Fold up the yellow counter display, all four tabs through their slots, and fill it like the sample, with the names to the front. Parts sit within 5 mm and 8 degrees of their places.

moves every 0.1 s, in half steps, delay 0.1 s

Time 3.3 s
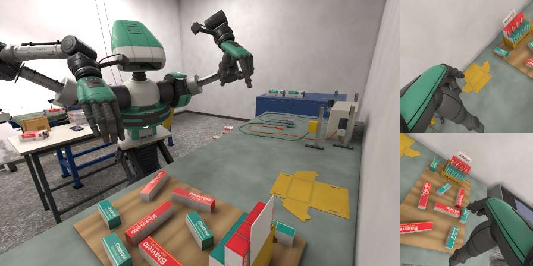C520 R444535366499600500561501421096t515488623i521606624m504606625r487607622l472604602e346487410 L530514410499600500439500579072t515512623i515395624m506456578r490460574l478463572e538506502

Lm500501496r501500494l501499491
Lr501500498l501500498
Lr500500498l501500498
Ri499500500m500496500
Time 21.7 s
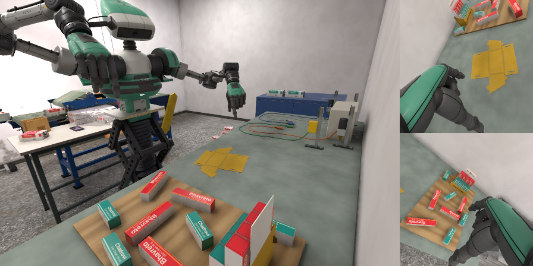C520 R437515372494600505575507435072t515488623i515605624m506544574r490540566l478539560e341474414 L537552468500600500492500600070t515512623i515396624m506457574r490460566l479461560e519522572

R452590494511480508500e474604491
R473598510514474508500
R497600528515466506500e507616488 Le500498500
R519600544514460505500e524622488
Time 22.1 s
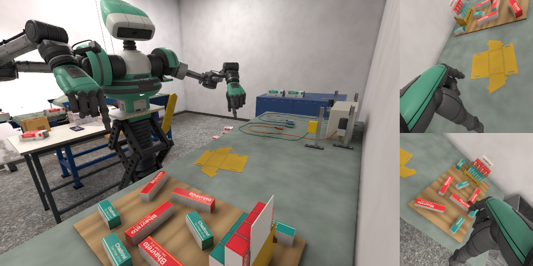C520 R430534373488598513585517450072t515488623i515605624m506544574r490540566l478539560e339496412 L537552468500600500492500600070t515512623i515396624m506457574r490460566l479461560e519522572

R544590561510454503500e541618488
R557578570509450502500e554606491
R571562578506446499500e569594492
R577548583504446498500e576580495
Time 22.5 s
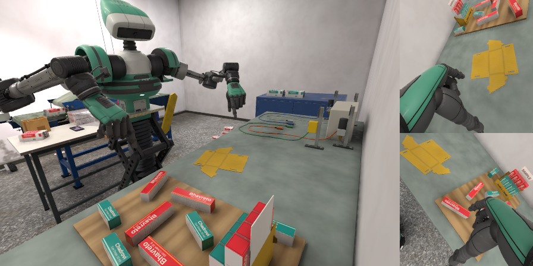C520 R441551387482597514597520483072t515488623i515605624m506544574r490540566l478539560e349519410 L537552468500600500492500600070t515512623i515396624m506457574r490460566l479461560e519523572

R577534583500448497500e578566496
R573522580498450496500e577552498
R566514575497454498500e572542501
R556504565495460496500e563530502
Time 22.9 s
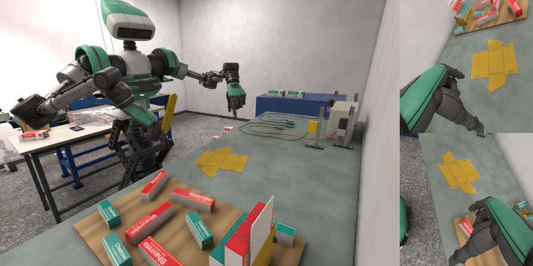C520 R456556403480598507597519518072t515488623i515605624m506544574r490540566l478539560e366530409 L537552468500600500492500600070t515512623i515396624m506457574r490460566l479461560e519522572

R545502554495468496500
R532502541497476498500
R519498524497486498500
R507498510
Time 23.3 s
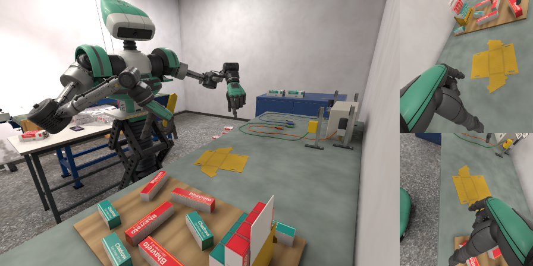C520 R463557412481598500592518535072t515488623i515605624m506544574r490540566l478539560e374533410 L537552468500600500492500600070t515512623i515396624m506457574r490460566l479461560e519522572

hold
R500500500
hold
hold
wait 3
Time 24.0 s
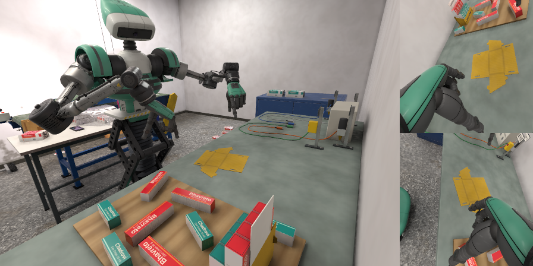C520 R464557412481598500592518535072t515488623i515605624m506544574r490540566l478539560e374533410 L537552468500600500492500600070t515512623i515396624m506457574r490460566l479461560e519522572

hold
R499520502 L498510479500504500500
R499542502503498500500 L496522455500508500500
R500564500 L492530427500512500500
R501570498 L493534407498514499500
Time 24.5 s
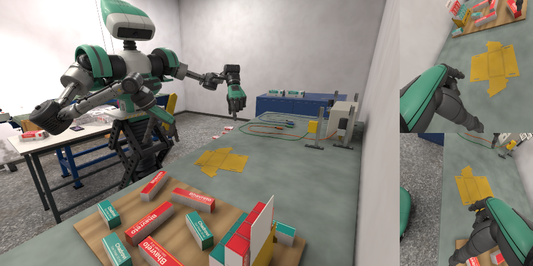C520 R464564412481598501592517536072t515488623i515605624m506544574r490540566l478539560e373535411 L537556460499600500497500600070t515512623i515396624m506457574r490460566l479461560e519525564

R500562500 L490542390498518499500
R500546500 L489550384498518499500
R500524500 L489560384498518499500
R500508500 L491568393497516498500
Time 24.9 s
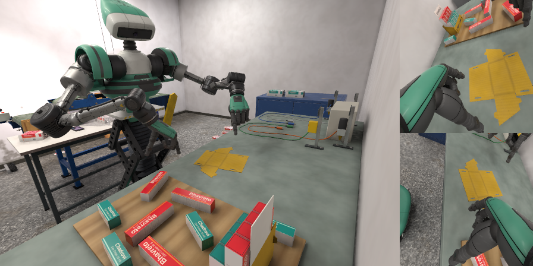C520 R464574412481598501592517536072t515488623i515605624m506544574r490540566l478539560e371538413 L534567437499600500510500600070t515512623i515396624m506457574r490460566l479461560e516528541

L492574414497512498500
L496572439498508499500
L498564466
L501548486
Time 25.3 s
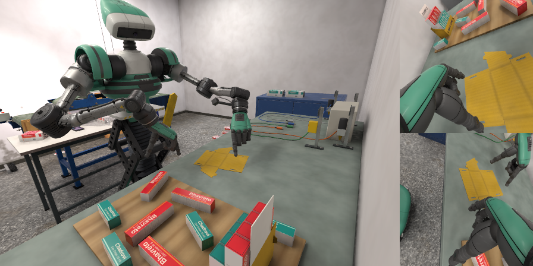C520 R464574412481598501592517536072t515488623i515605624m506544574r490540566l478539560e371538413 L533581424499600500516501599070t515512623i515396624m506457574r490460566l479461560e509529525

L501530498
hold
L500500500
hold
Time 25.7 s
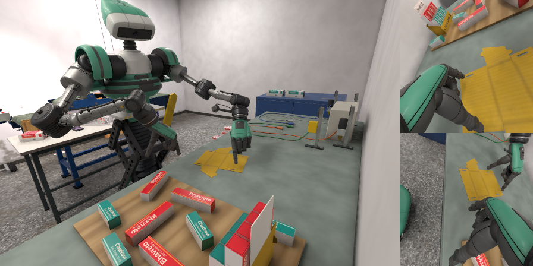C520 R464574412481598501592517536072t515488623i515605624m506544574r490540566l478539560e371538413 L533585423499600499516501599070t515512623i515396624m506457574r490460566l479461560e508530524

hold
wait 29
L498508499498500499500
L497516500
L497522500
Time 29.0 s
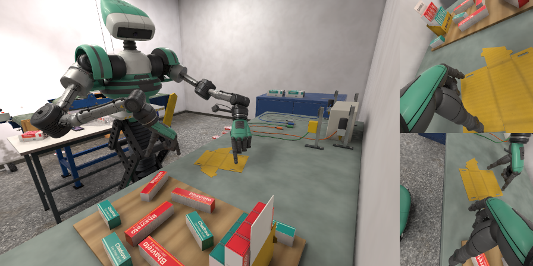C520 R464574412481598501592517536072t515488623i515605624m506544574r490540566l478539560e371538413 L533586423500600498516502599070t515512623i515396624m506457574r490460566l479461560e508531524

L497522500
L497520500
L498518499
L500512500
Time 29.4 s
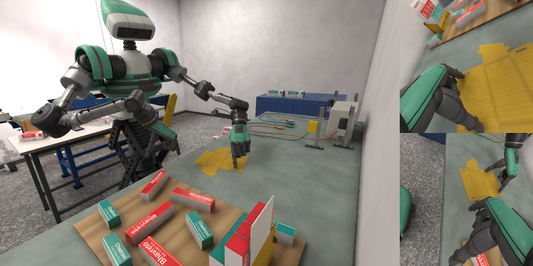C520 R464574412481598501592517536072t515488623i515605624m506544574r490540566l478539560e371538413 L532590423500600498516502599071t515512623i515396624m506457574r490460566l479461560e507532523

Li500498499
Li500497499
hold
Lt501498501i500496499
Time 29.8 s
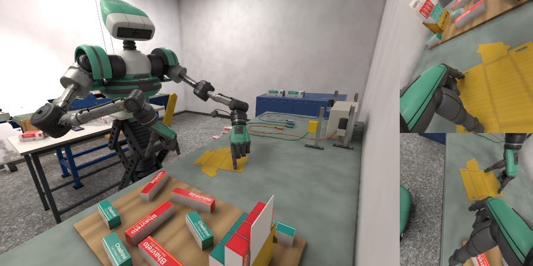C520 R463574412481598501592517536072t515488623i515605624m506544574r490540566l478539560e371538413 L532590423500600499516501599072t514513623i515396624m506457574r490460566l479461560e507532523

hold
L500508503498500499500
Lt501498501
hold
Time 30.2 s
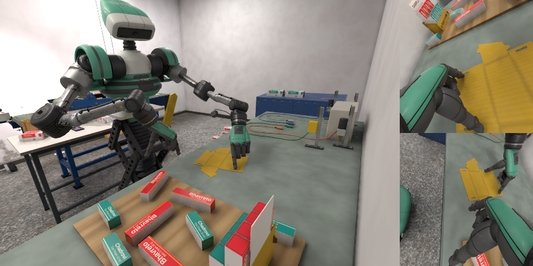C520 R463574412481598501592517536072t515488623i515605624m506544574r490540566l478539560e371538413 L532590423501600499516501599072t515513623i515395624m506457574r490460566l479461560e507532523

R500500500 L502510501500500500500
L502512501502500501500t502497501
R500500500 L494512505502502501500
L484512511500506500500
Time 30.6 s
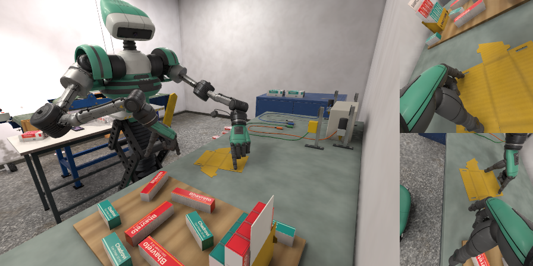C520 R463574413481598501592517536072t515488623i515605624m506544574r490540566l478539560e371538413 L532590423501600500516500599072t514513623i515394624m506457574r490460566l479461560e507532523

R501508498 L471512516500512500500
R501518498 L460512520500516500500e507514528
R502532497 L451512526500520503500
R504540495497500500500 L443512530500522503500t505497501
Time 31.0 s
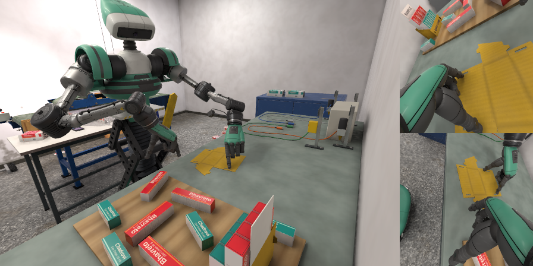C520 R464578412481598501592517536072t515488623i515605624m506544574r490540566l478539560e371539414 L525590426501600499526500596072t512512623i514394623m506457574r490460566l479461560e508534528

R502544494 L444514528500522503500t506497501
R502542497 L452514524500520503500
R501536496 L463514520500514503500t507497502i502499500
R502528497 L471514516500510503500t507497501
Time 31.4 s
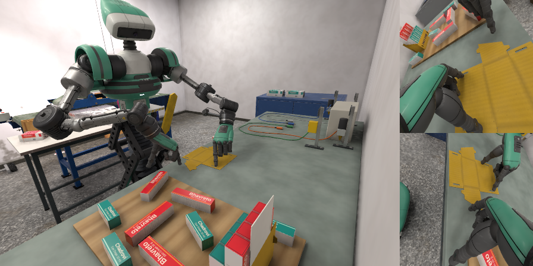C520 R464586411481598500592518536072t515488623i515605624m506544574r490540566l478539560e371541415 L516590430501600499539500592072t513513622i514394623m506457574r490460566l479461560e508537532

R501522498 L480514513t508496501i502500500
R500520500
R498520499 Lt508496501
hold
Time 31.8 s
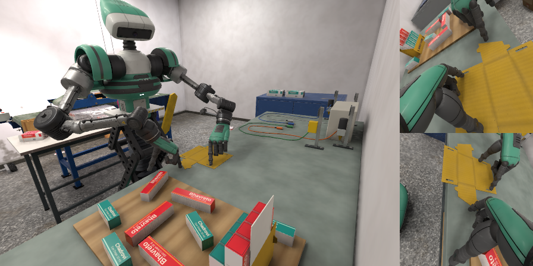C520 R464588411484599500592515536071t515488623i515605624m506544574r490540566l478539560e370542416 L514590432501600499541500591072t514512623i516392623m506457574r490460566l479461560e508537533

Ri500501500
Ri500502499 L498514499499500502500t507497500i500503501
hold
Lt508497500
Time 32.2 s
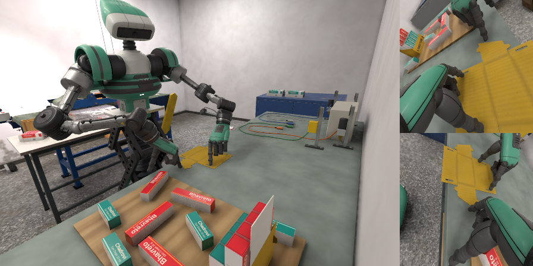C520 R464588411484599501592514536071t515488623i515603624m506544574r490540566l478539560e370542416 L514590432501600499542500591072t516512622i516393623m506457574r490460566l479461560e508537533

Lt505497501i500503502
R498510499i500505498 L499514502502498501500t503497501
R498500499 L499518502504498501500t506497501i500504501
R500494500i500505498 L500518500506500499500t502496501
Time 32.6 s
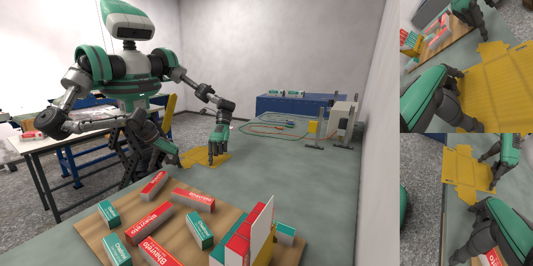C520 R464588411483599501592515536071t515488623i515604624m506544574r490540566l478539560e370542416 L514590431501600500541500591072t516512622i516394624m506457574r490460566l479461560e508537533

Ri500505498 L500518503t504496501
Lt497496501
Ri500503499 Lt501497501
hold
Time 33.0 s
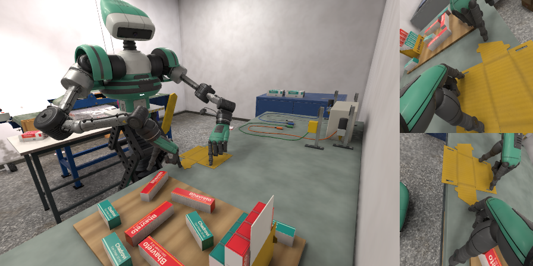C520 R464587411482598500592517536072t515488623i515606624m506544574r490540566l478539560e371541416 L514590431501600500542500591070t516512622i515395624m506457574r490460566l479461560e508537533

R501500498i500501500 Lt498496501
Ri500499500 Lt502497501
hold
Lt498496501
Lt502497501i500501501
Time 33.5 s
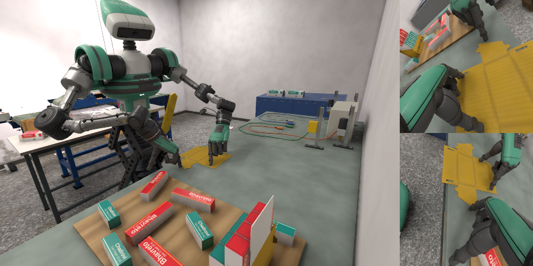C520 R464587411481598500592518536072t515488623i515605623m506544574r490540566l478539560e371541416 L514590431501600500542500591071t516512622i515395624m506457574r490460566l479461560e508537533

R501502506500502500500 L502520504503498500500
R502506511502504501500 L502522504502500501500t499496501
R504506511 L502522504502500501500t503496501i500502501
R509504504 Lt502496501
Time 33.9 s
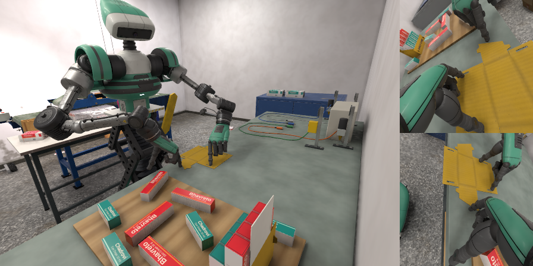C520 R464587413481598501592517534072t515488623i515605623m506544574r490540566l478539560e371542416 L514590431501600499542501591072t516512622i515394624m506457574r490460566l479461560e508537533

R510504503 Lt498495501
R509506502i501501500 Lt502496501
R509506502
Ri501503499
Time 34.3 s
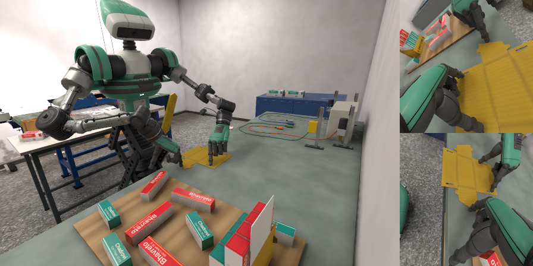C520 R465587413482598501592517534070t515488623i515603624m506544574r490540566l478539560e372542416 L514590431501600499542501591071t516512621i515394624m506457574r490460566l479461560e508537533

R506502502 Lt503496501
R504498501i501505498 Lt501496501
R506492502 Lt503496501
R506486502499500502500i501504499 Lt502496501
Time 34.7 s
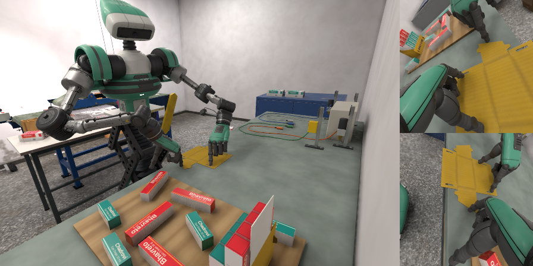C520 R466587414481598501592518534070t515488623i515602624m506544574r490540566l478539560e372542416 L514590431501600499542501591071t516512621i515394624m506457574r490460566l479461560e508537533

R509480504i500503499 Lt499496502
R511474506i500502500
R514466511i500501500 Lt502496502
R518462516i501501500 Lt504496501
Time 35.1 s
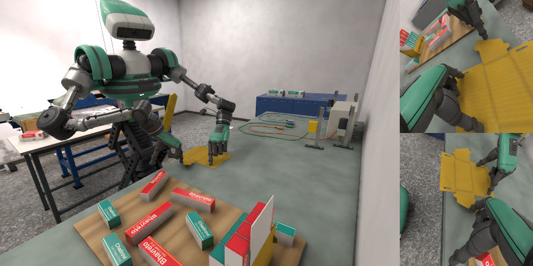C520 R467582415481598500592518534069t515488623i515599625m506544574r490540566l478539560e374541415 L514590431501600499541501591072t516512622i515395624m506457574r490460566l479461560e508537533

R524462525 Lt503496501
R529466534 Lt502496501
R535474544i500503499 Lt500496501
R537486548i499504499 Lt498496501
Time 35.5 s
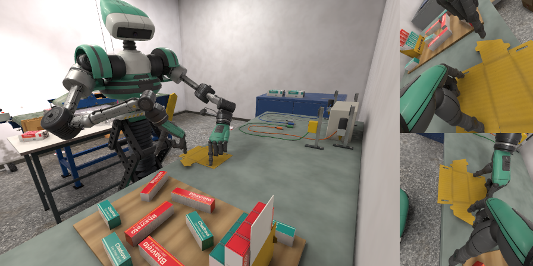C520 R472575422481598500592518534070t515488623i516601625m506544574r490540566l478539560e380541415 L514590431501600499542501591071t516512621i515394624m506457574r490460566l479461560e508537533

R542500551i499504499 Lt502496501
R544514548
R540530543i500501500
R534542535 Lt498496501
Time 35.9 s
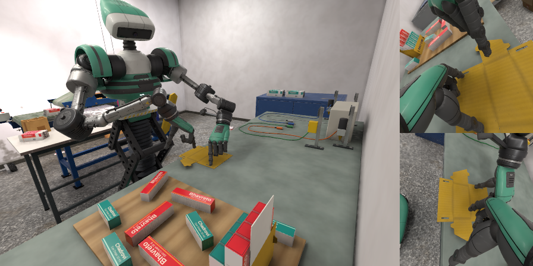C520 R480577432480598500592518534072t515488623i515605624m506544574r490540566l478539560e388544418 L514590431501600499542501591071t516512621i515394624m506457574r490460566l479461560e508537533

R525546524 Lt502496502
R516544515 Lt501496502
R510532507 Lt503496502
R504520501
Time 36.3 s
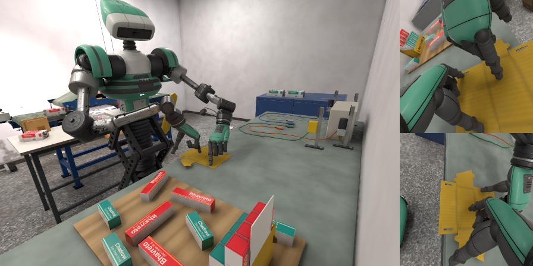C520 R484585436480598500592518534072t515488623i515605624m506544574r490540566l478539560e390547421 L514590431501600499542501591071t516512622i515394624m506457574r490460566l479461560e508537533

Lt500496501i499501500
R501504498 Lt502496501
hold
Lt502496501
Lt501496501
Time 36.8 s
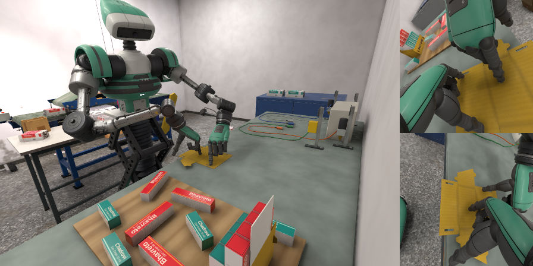C520 R484586436481598500592518534072t515488623i515605624m506544574r490540566l478539560e390547421 L514590431501600499542501591071t516512621i515395624m506457574r490460566l479461560e508537533

Lt498495501
Lt502496502
Lt501496502
L502520504i501500500
R502498497 Lt503496501
R499480494 Lt502496501
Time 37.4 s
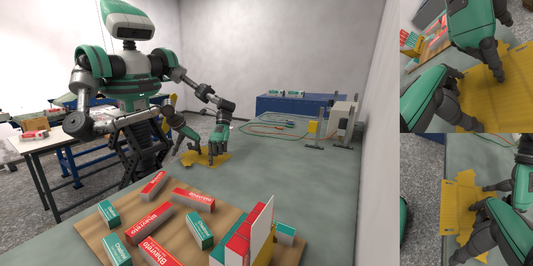C520 R484586436481598500592518534072t515488623i515605624m506544574r490540566l478539560e390547421 L514590431501600499542501591071t516513622i515395624m506457574r490460566l479461560e508537533

R492460487 Lt498495501
R480448473 Lt502496501
R468448459 Li500499499
R462462451 Lt502496501
